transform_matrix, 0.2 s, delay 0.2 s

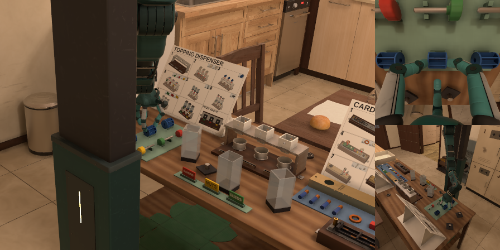R 424 350 45, 0 0 -100, -86 51 0, 49, tips 0 -30 153, 26 15 154, -33 19 152. Base. Camera -810 -867 883, 70 57 -43, 65 -76 6
matrix: -0.509 -0.861 0.001 0.424 -0.861 0.509 0.000 0.350 0.000 -0.001 -1.000 0.045; gripper: 0.049; thumb: 0.000 -0.030 0.153; index: 0.026 0.015 0.154; middle: -0.033 0.019 0.152
base: 0.000 0.000 0.000

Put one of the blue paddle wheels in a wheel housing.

matrix: -0.510 -0.860 0.001 0.423 -0.860 0.510 0.000 0.350 -0.001 -0.001 -1.000 0.054; gripper: 0.034; thumb: 0.000 -0.022 0.150; index: 0.015 0.008 0.150; middle: -0.033 0.019 0.153
